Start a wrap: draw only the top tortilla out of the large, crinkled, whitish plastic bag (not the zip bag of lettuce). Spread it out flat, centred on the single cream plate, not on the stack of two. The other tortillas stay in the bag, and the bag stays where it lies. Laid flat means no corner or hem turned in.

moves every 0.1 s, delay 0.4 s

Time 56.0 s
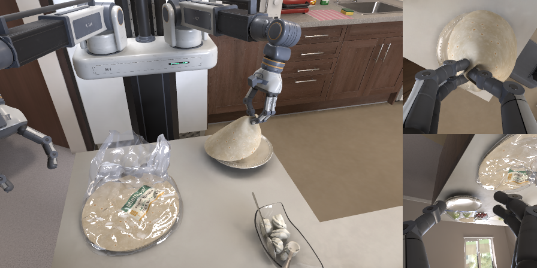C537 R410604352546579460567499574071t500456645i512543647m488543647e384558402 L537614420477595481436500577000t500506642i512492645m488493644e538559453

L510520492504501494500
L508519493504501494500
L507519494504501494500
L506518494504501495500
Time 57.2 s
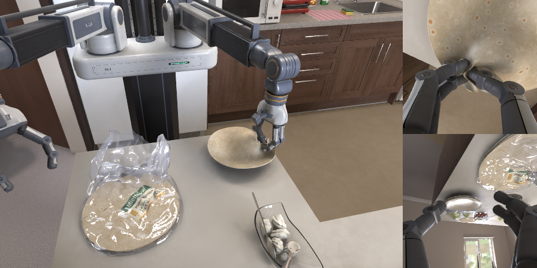C537 R410604352546579460567499574071t500456645i512543647m488543647e384558402 L547633413495600495438500578000t500506642i512492645m488492644e538572438

L502494502504500495500
L502491502506500492500
L502490503508500490500
L502490503508500489500
L503490503508500489500
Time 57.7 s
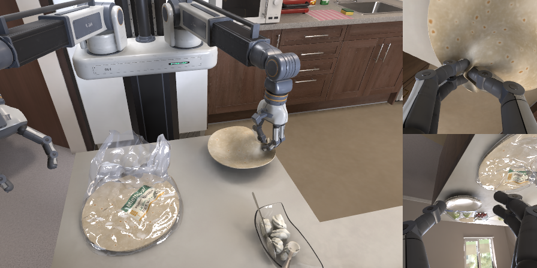C537 R410604353546579460567499574071t500456645i512543647m488543647e384558402 L547632413496600497438500578000t500506642i512492645m488492644e538572437

L502493502508500490500
L501496501508500490500
L499500500508500489500
L498502500508500489500
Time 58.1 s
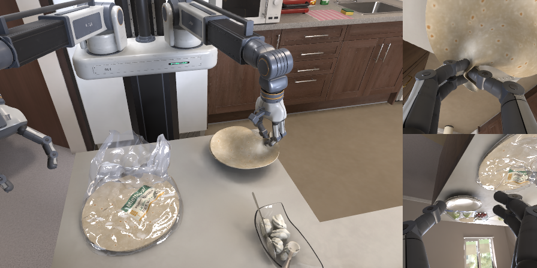C537 R410604352546579460567499574071t500456645i512543647m488543647e384558402 L548628414510599507438500578000t500506642i512492645m488492644e533568433

L498504500508500489500
L497505499508500490500
L495509498506500492500
L493513498504499495500
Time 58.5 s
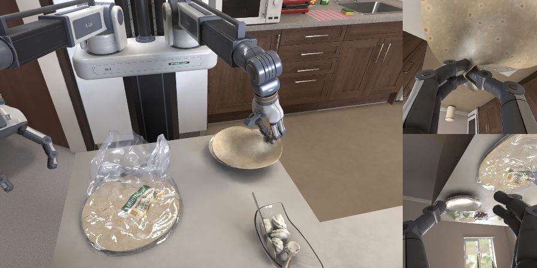C537 R410604352546579460567499574071t500456645i512543647m488543647e384558402 L549626415524595519438500578000t500506642i512492645m488492645e526568427

L491516498
L492515497500500500500
L495510498
hold
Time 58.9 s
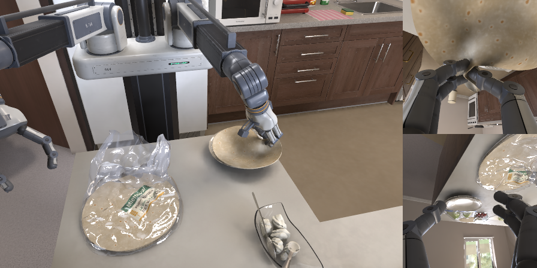C537 R410604352546579460567499574071t500456645i512543647m488543647e384558402 L548628414535589528437500578000t500506642i512492645m488492645e519573421

hold
hold
L501494501502503501500
L501486502504505501500
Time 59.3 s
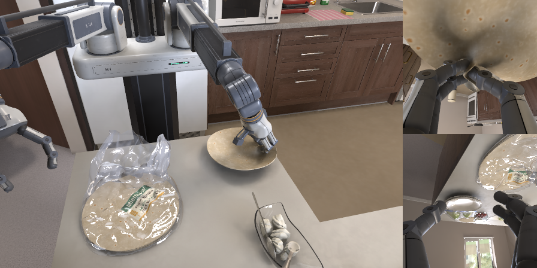C537 R410604352546579460567499574071t500456645i512543647m488543647e384558402 L545633413536589528437500578000t500506642i512492645m488492645e516578420

L502479503507508501500
L503477503509510501500
L503480503510511502500
L503485502509511502500
L503489502509512503500
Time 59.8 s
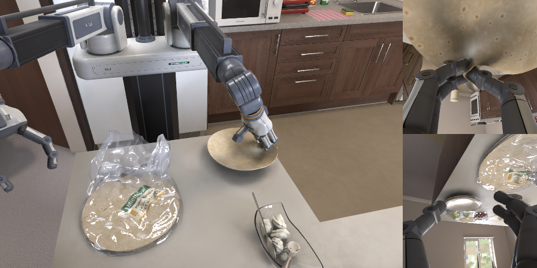C537 R410604352546579460567499574071t500456645i512543647m488543647e384558402 L545629413536588530441497581000t500506642i512492645m488492645e516576419

L502491503510511503500
L502492503510511503500
L502492502509511502500
L502494502508509502500
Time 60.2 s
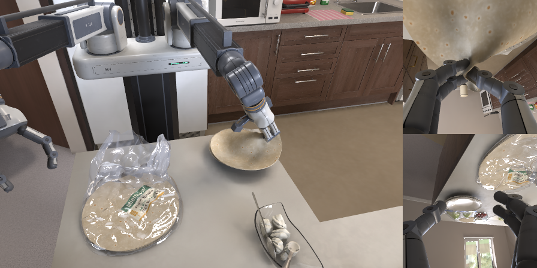C537 R410604352546579460567499574071t500456645i512543647m488543647e384558402 L547622414539585535454485588000t500506642i512492645m488492645e516571417

L502495502506506502500
L501498501503503501500
hold
hold
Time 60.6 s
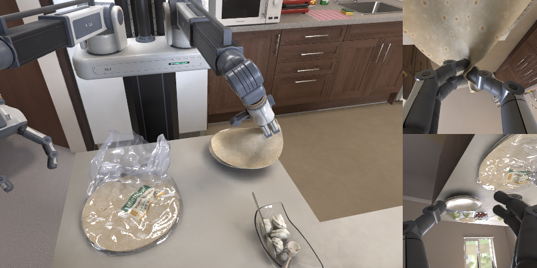C537 R410604352546579460567499574071t500456645i512543647m488543647e384558402 L548618415541582540469471591000t500506642i512492645m488493645e516569415

hold
L498498502498498502500
L496494502496496505500
L494489503493493508500
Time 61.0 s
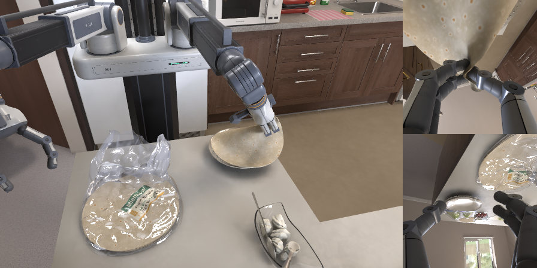C537 R410604352546579460567499574071t500456645i512543647m488543647e384558402 L548617416542581541473467591000t500506642i512492645m488493645e516569414

L492486504492491510500
L490485505490490512500
L490485505490489513500
L490484505490489513500
L490484505490489512500
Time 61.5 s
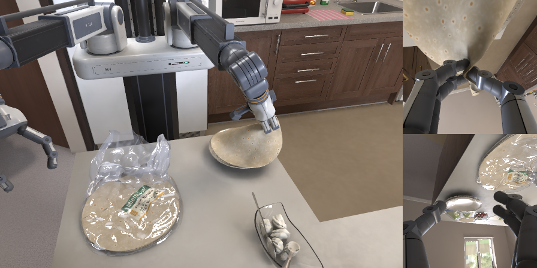C537 R410604352546579460567499574071t500456645i512543647m488543647e384558402 L546615416535585539471470591000t500506642i512492645m488493644e518564416

L488485506489489512500
L487486506489489511500
L484486507489489510500
L482487507489488509500
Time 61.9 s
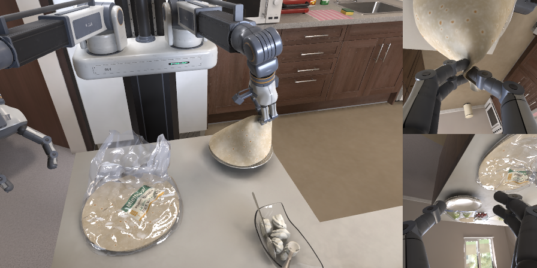C537 R410604352546579460567499574071t500456645i512543647m488543647e384558402 L542609417515594530461478589000t500505642i512492645m488493644e524555422

L479487508488488509500
L478488508488489509500
L477488509488489508500
L477489509488488508500
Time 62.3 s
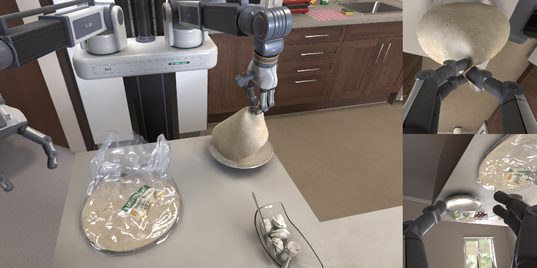C537 R410604352546579460567499574071t500456645i512543647m488543647e384558402 L536602419497599516451485586000t500505642i512492645m488493644e528547432

L477488509488488508500
L478489509488489508500
L479491509488489507500
L483494511489488507500
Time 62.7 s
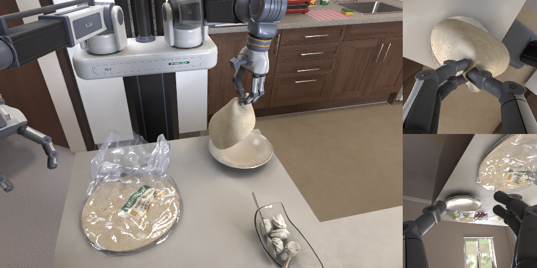C537 R410604352546579460567499574071t500456645i512543647m488543647e384558402 L527597421485599498439492579000t500505642i512492645m488493644e526543445

L497507516493489505500
L513521521497490502500
L524530522501491500500
L527531521503492498500
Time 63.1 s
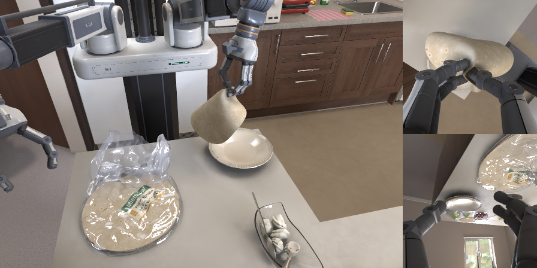C537 R410604352546579460567499574071t500456645i512543647m488543647e384558402 L518592424477595478427498569000t500505642i512492645m488492644e521542460

L527531517506494498500
L527530514508495498500
L527530511510497499500
L527529508511498499500
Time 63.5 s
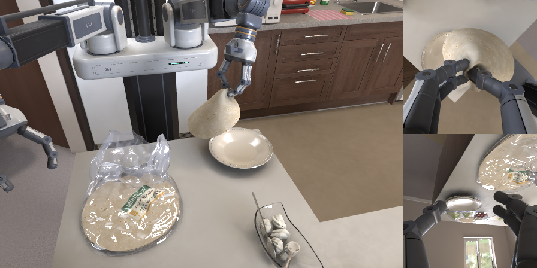C537 R410604353546579460567499574071t500456645i512543647m488543647e384558402 L520598431477592469418499557000t500505642i512492645m488492644e522549472

L525528505512500499500
L523526502512501498500
L521524500512502499500
L519522499511502499500
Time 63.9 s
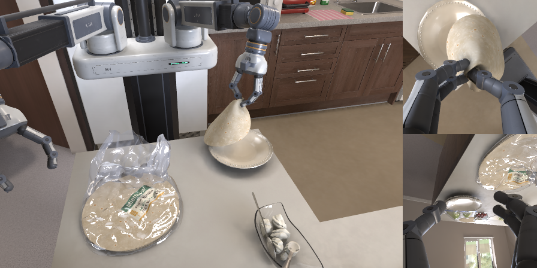C537 R410604353546579460567499574071t500456645i512543647m488543647e384558402 L531611437481595476414495551000t500505642i512492645m488492645e529557473

L517519498510502499500
L514516499508502499500
L508509499
L503504500502501500500
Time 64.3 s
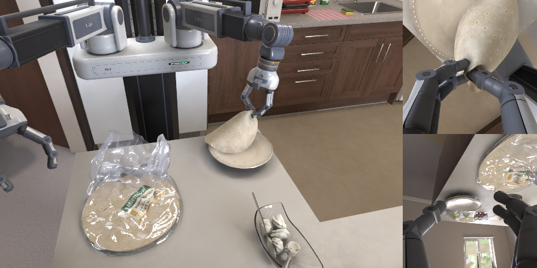C537 R410604353546579460567499574071t500456645i512543647m488543647e384558402 L541621439482598493414488550000t500505642i512492645m488492645e538564464

hold
hold
hold
hold
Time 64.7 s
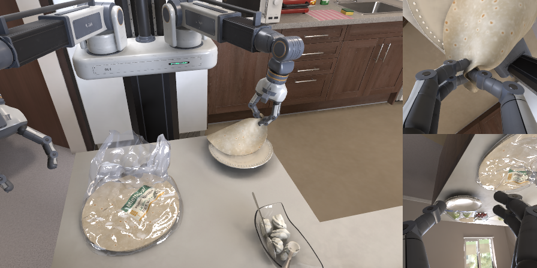C537 R410604352546579460567499574071t500456645i512543647m488543647e384558402 L547628439482598504416483551000t500505642i512492645m488492645e543569457

hold
L501505496502501500500
L501510491504502500500
L501511484504505500500
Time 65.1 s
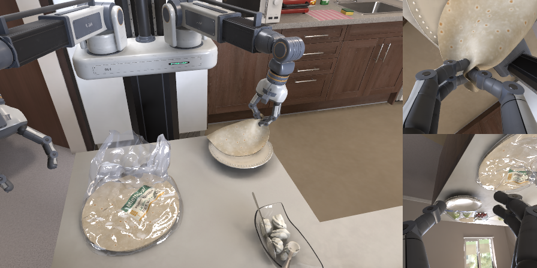C537 R410604353546579460567499574071t500456645i512543647m488543647e384558402 L547628439482598505416482551000t500505642i512492645m488492645e543569456

L499508479503506500500
L498505476502507500500
L498504475501507500500
L498503476500508500500
L499503478500507499500
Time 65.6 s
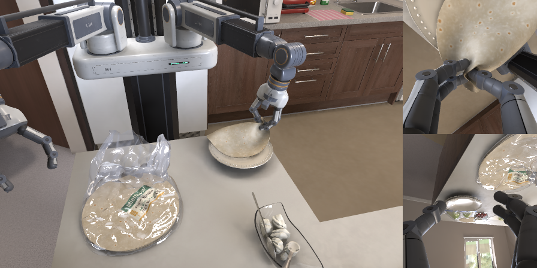C537 R410604352546579460567499574071t500456645i512543647m488543647e384558402 L547630435482598509418480553000t500505642i512492645m488492645e544571451

L499503480500507499500
L499502483500506500500
L499501489
hold
